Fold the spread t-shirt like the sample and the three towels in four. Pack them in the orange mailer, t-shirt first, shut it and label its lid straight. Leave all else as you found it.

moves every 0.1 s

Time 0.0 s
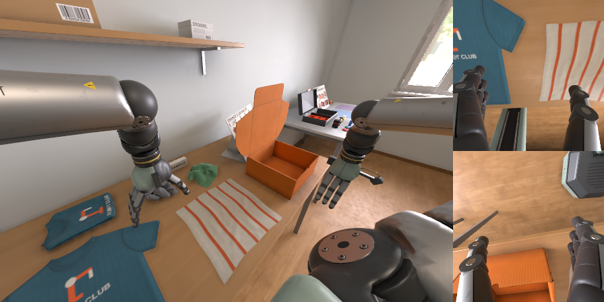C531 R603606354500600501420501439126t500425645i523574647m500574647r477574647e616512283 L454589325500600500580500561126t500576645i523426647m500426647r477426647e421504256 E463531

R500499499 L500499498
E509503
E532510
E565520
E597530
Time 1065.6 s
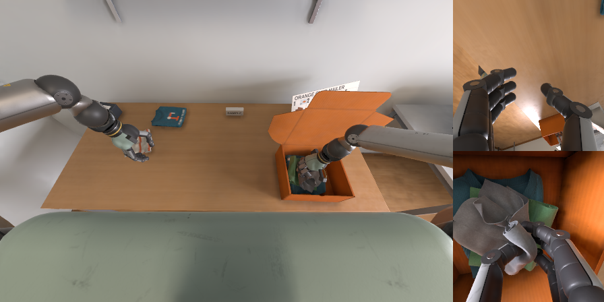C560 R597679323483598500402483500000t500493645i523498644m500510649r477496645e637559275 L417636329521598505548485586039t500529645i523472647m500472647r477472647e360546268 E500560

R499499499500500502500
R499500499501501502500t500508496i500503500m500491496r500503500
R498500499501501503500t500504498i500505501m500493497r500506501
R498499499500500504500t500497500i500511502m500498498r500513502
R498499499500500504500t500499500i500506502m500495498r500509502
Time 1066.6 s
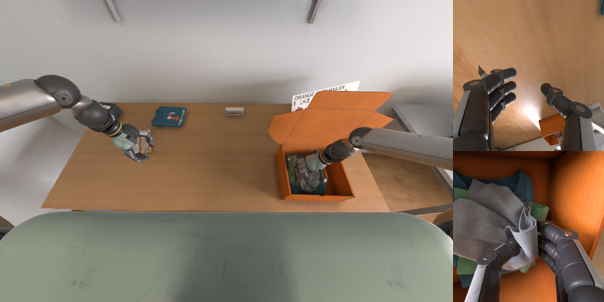C560 R595679323471596500404471500004t500488645i523509647m500509646r477510647e638559273 L417636329521598505548485586039t500529645i523472647m500472647r477472647e360546268 E500560

R494499499500500504500t500498500m500503501r500502500
R490498499500500505500t500496500i500506500m500506501r500505500
R486498499500500506500t500494500i500508500m500508501r500507500
R485498499500500505500t500491500i500510500m500510501r500510500
R487497499500500504500t500491500i500509500m500509500r500509500
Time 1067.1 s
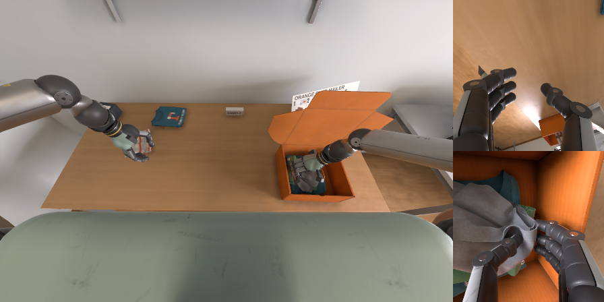C560 R589679323462593500407462500019t500481645i523518647m500518647r477517647e638560273 L417636329521598505548485586039t500529645i523472647m500472647r477472647e360546268 E500560

R490497499e498498505
R493498499500500502500
hold
hold
Rr500501500
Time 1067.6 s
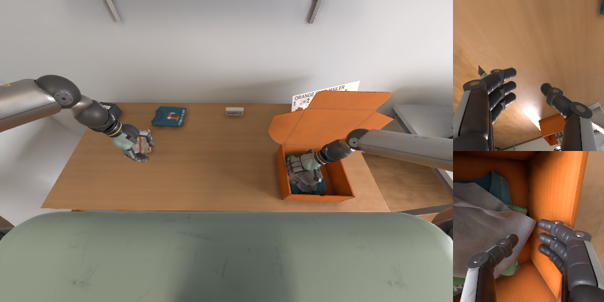C560 R585678323459591500409459500031t500475645i523524647m500524646r477523647e638560273 L417636329521598505548485586039t500529645i523472647m500472647r477472647e360546268 E500560

hold
hold
Rr500502500
hold
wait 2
R499493499
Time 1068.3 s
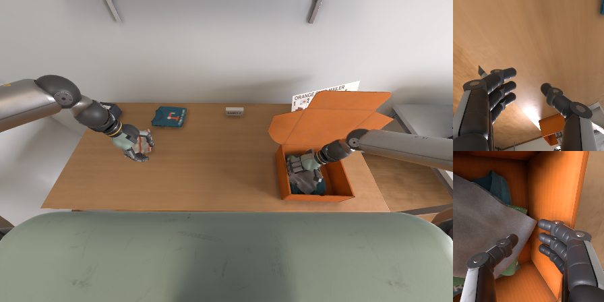C560 R585678323459591500409459501031t500475645i523524647m500524646r477523646e638560273 L417636329521598505548485586039t500529645i523472647m500472647r477472647e360546268 E500560

R498487499r500502500
R498481499501500499500
R499476498501500498500t500499500i500501500m500501500r500503500
R499472497500500496500r500501500
R499470496500500495500t500498500i500502500m500502500r500501500
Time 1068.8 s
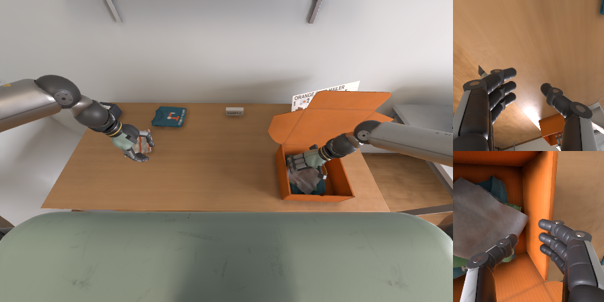C560 R585667323462593501407462500032t500474645i523524647m500524646r477526646e640556269 L417636329521598505548485586039t500529645i523472647m500472647r477472647e360546268 E500560

R500469495500500494500t500498500i500502500m500502500r500501500
R500469496500499493500
R500469495499499492500t500497500i500503500m500503500r500502500
R500470495499500492500t500498500i500502500m500502500r500501500
R501472496500500493500t500496500i500503500m500504500r500503500
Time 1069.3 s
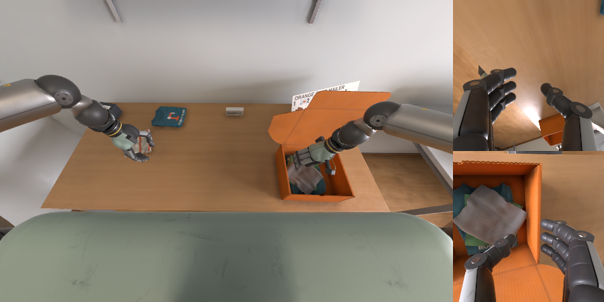C560 R585649320476597500403476500039t500471645i523527647m500527646r477527646e642551265 L417636329521598505548485586039t500529645i523472647m500472647r477472647e360546268 E500560

R501475496500500493500t500498500i500501500m500501500r500501500
R501481496500500495500t500497500i500503500m500503500r500503500
R500486497500500496500e499493505
R500493498e499494505
hold
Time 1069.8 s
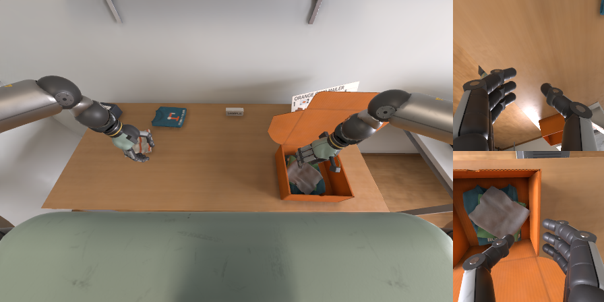C560 R585642319483599501401483500044t500468645i523530647m500530647r477530646e642548266 L417637329521598505548485586039t500529645i523472647m500472647r477472647e360546268 E500560

R500500499
hold
R499499499
R493499499501499501500
R484499499502498503500t500499500r500501500
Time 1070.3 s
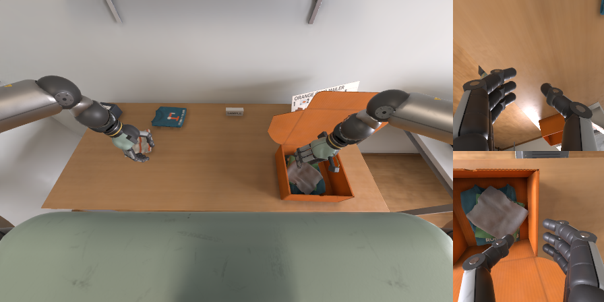C560 R583642320482598501402482499045t500468645i523531647m500531647r477530646e642548266 L417637329521598505548485586039t500529645i523472647m500472647r477472647e360546268 E500560

R476500498503497504500
R470500498504497504500i500501500m500501500
R465500498505496505500
R462500498506495506500t500499500r500501500
R461500497506495507500
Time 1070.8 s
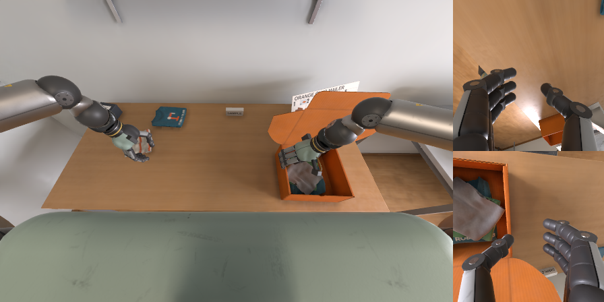C560 R565642319473596508404473490046t500467645i523531647m500531647r477531646e640549271 L417637329521598505548485586039t500529645i523472647m500472647r477472647e360546268 E500560

R461499498506495507500t500499500i500501500m500501500e494502514
R461499498505495506500e493502517
R461500498505496506500t500499500i500501500m500501500r500501500e491503519
R461500498506496507500
R462500498506495507500t500499500i500501500m500501500r500501500
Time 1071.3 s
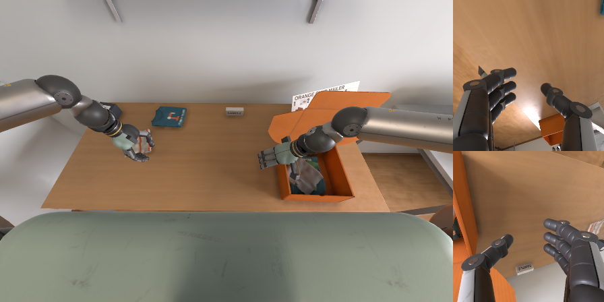C560 R543642319461591515409464478048t500467645i523532647m500532647r477532646e636551279 L417636329521598505548485586039t500529645i523472647m500472647r477472647e360546268 E500560

R464500497505495506500t500499500
R469499498505496505500
R476499499504497504500
R483500499503498503500
R491500499
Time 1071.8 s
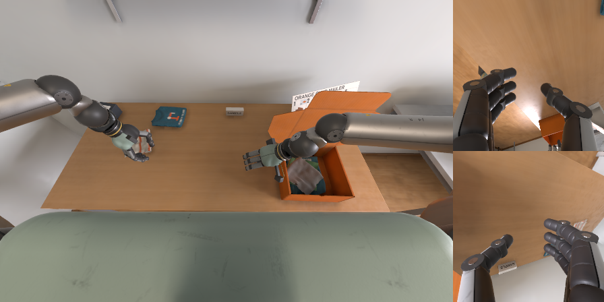C560 R529642319454587518413460470049t500466645i523533647m500533646r477532646e631555287 L417636329521598505548485586039t500529645i523472647m500472647r477472647e360546268 E500560

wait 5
R501500499
hold
hold
R501499499
hold
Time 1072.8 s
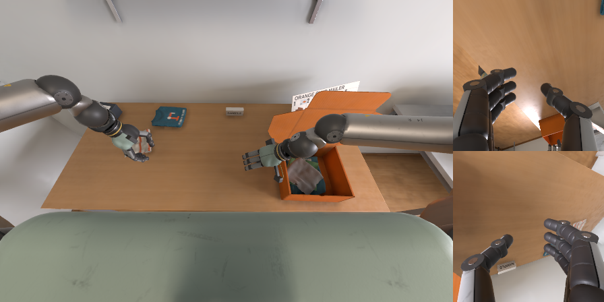C560 R529642319454587518413460470049t500466645i523533647m500533646r477532646e631555287 L417636329521598505548485586039t500529645i523472647m500472647r477472647e360546268 E500560

hold
B501504500
B503512500
B505520500
R497499500500500500500 B507528500
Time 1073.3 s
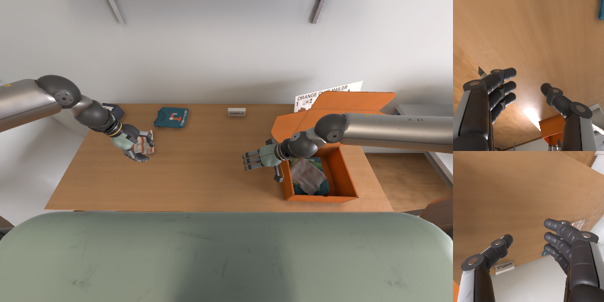C560 R528642319453586518414459470049t500466645i523533647m500533646r477532646e631555287 L416636330520598505548485586039t500529645i523472647m500472647r477472647e360546268 E500560

B509536500
B511543500
B513550500
B514554500
B515558500
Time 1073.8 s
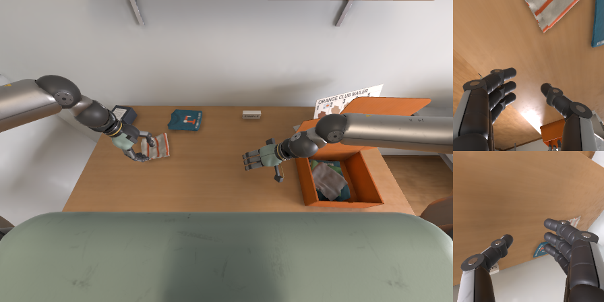C560 R529642319453586518414459470049t500466645i523533647m500533646r477532646e634555286 L417636329520598505548485586039t500529645i523472647m500472647r477472647e363546267 E500560

B516562501
B517565501
B517566500
B517566500
B517566500
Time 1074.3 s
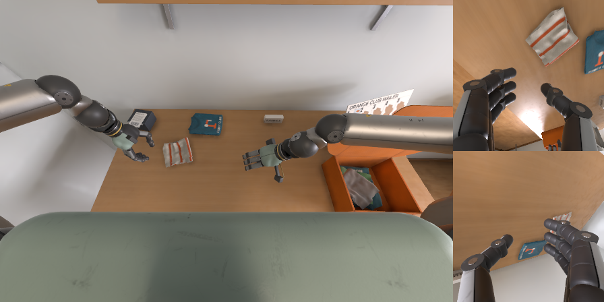C560 R529642319453586518414459470049t500466645i523533647m500533646r477532646e631555287 L417637329521598505548485586039t500529645i523472647m500472647r477472647e360546268 E500560

B517563500
B516560500
R501500499 B514555500
B513551500
B512546500
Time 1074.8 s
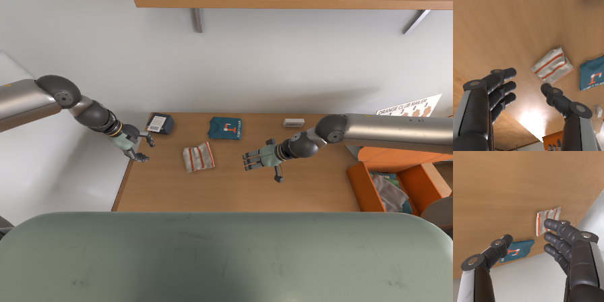C560 R529642319453587518414460470049t500466645i523533647m500533646r477532646e634555286 L417637329521598505548485586039t500529645i523472647m500472647r477472647e363546267 E500560

B510539501
B508531501
B506523500
B504515499
hold
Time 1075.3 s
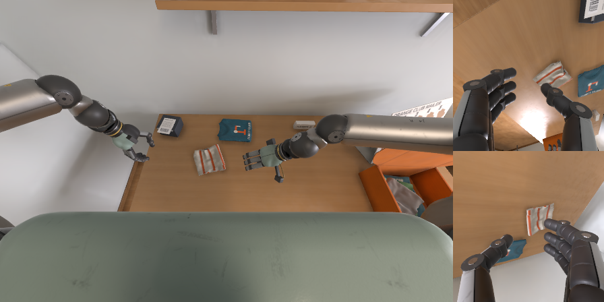C560 R530642319453587518413460470049t500466645i523533647m500533646r477532646e633555286 L418637329521598505548485586039t500529645i523472647m500472647r477472647e362546268 E500560

hold
hold
hold
hold
hold
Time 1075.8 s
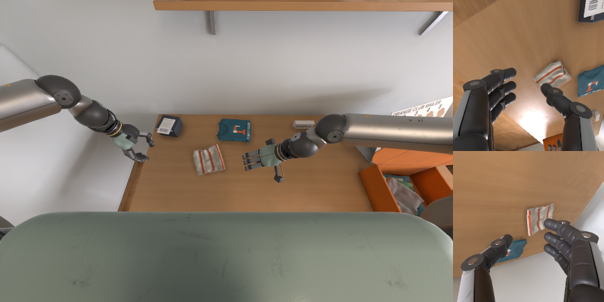C560 R529642319453586518414459470049t500466645i523533647m500533646r477532646e631555287 L417636329521598505548485586039t500529645i523472647m500472647r477472647e360546268 E500560

hold
hold
hold
R499503501500500501500 L508500502500502501500
R496508505500499501500 L515502507500504501500t500501500r500499500
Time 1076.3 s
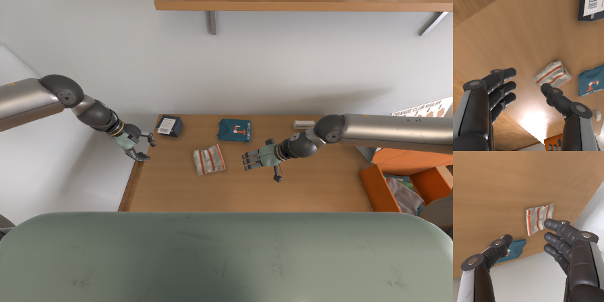C560 R528643320453586518414459470049t500466645i523533647m500533646r477532646e631556288 L419637331520598505550486585039t500529645i523472647m500472647r477472647e361546270 E500560

R494512508500498502500 L522504512499506501500t500502500i500498500m500498500r500498500
R492514510500498503500 L527506515499508502500t500501500i500499500m500499500r500499500
R492516511500498503500 L531508516499509502500t500503500i500497500m500497500r500497500
R491517512500498503500 L533509516499510502500t500501500i500499500m500499500r500499500
R490518512500498504500 L533510516499510503500t500504500i500496500m500496500r500496500
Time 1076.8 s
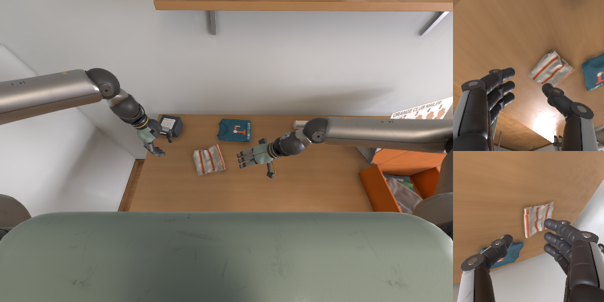C560 R524651325448584516417455467049t500466645i523533647m500533646r477532646e627561291 L433641338518598500562489577043t500531645i523470647m500470647r477470647e371546288 E500560

R490518512501497504500 L532511516500510503500t500501500i500499500m500499500r500499500
R490517512501497504500 L532513516500510502500t500504500i500496500m500496500r500497500e533501535
R490517512500498503500 L531514515499511502500t500501500i500500499m500500499r500500499
R490518512500498503500 L530514516499511503500t500504500i500496500m500496500r500496500
R490517512500498504500e486510511 L529516515500510503500t500501500i500499500m500499500r500499500
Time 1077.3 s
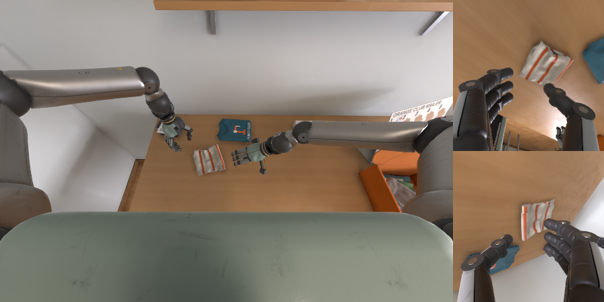C560 R518663333442580513422449463049t500466645i523533647m500533646r477532646e621568296 L451649348511599494578495562049t500534645i523467647m500467647r477467647e389548307 E500560

R490517511500498504500 L528517514500510502500t500504500i500496500m500496500r500496500
R490516512501497503500 L527517513499510502500t500501500i500499500m500499500r500499500
R490516511501498502500 L526517513499509502500t500504500i500496500m500496500r500496500
R491516511500499502500 L525518513500508502500t500502500i500499500m500499500r500499500
R491516511500498502500 L525521513500507502500t500503500i500498500m500498500r500498500
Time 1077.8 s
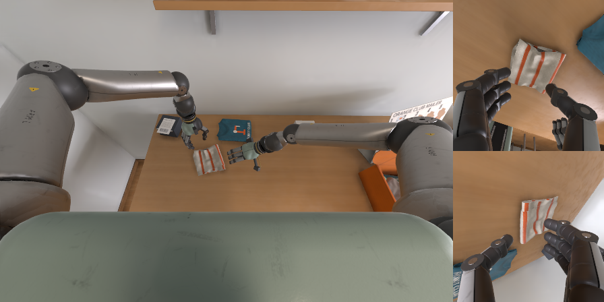C560 R513672340437577511426446460049t500466645i523533647m500533646r477532646e613574300 L466660356506599491588499547056t500537645i523464647m500464647r477464647e409553318 E500560

R490516511500498502500 L525523512500506501500
R490515512500499502500 L524524512500506501500
R490515511500499502500 L523526512500506501500
R490515511501499502500 L522527511500506501500
R491515510501499502500 L520528510500505502500
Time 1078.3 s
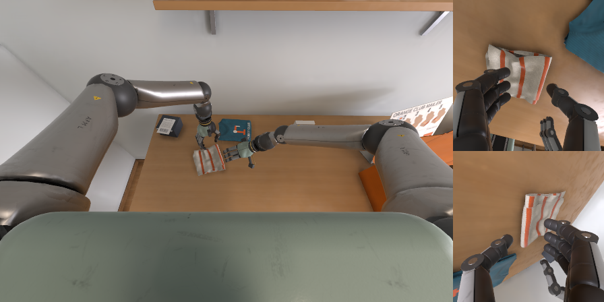C560 R507681347434574509430443457049t500466645i523533647m500533646r477532646e605580304 L479675363503599489593502537057t500538645i523463647m500463647r477463647e432562322 E500560

R492513509500499502500 L518527509501505502500
R492511509 L516525508501505501500t500499500i500501500m500501500
R493509506500499501500 L512520506500504501500r500501500
R495506504 L508514503500503501500
L504506500
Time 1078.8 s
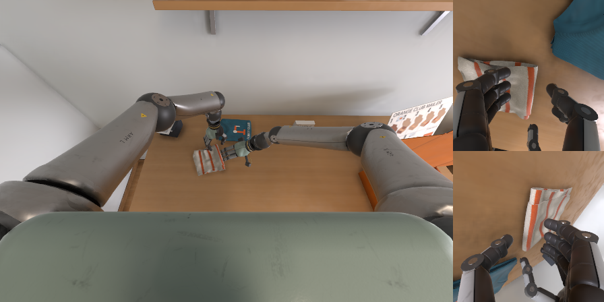C560 R504686351432573507432441456049t500466645i523533647m500533646r477532646e597585306 L486686367500599488595504530056t500538645i523464647m500464647r477464647e453573319 E500560

R499499500
R499499499
hold
hold
hold
R499499499 L498499498
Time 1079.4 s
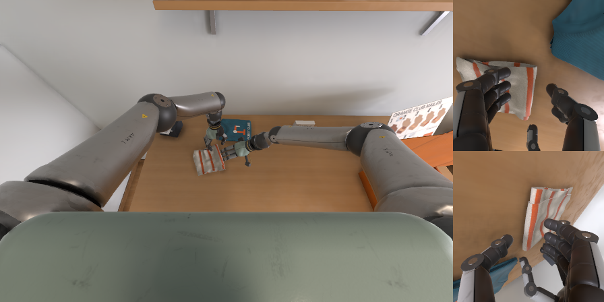C560 R504686351432573507432441456049t500466645i523533647m500533646r477532646e597585306 L486686367500599489595504530056t500538645i523464647m500464647r477464647e454574319 E500560

R498499499 L497499498
hold
hold
hold
L498501497
L498503495t500499500
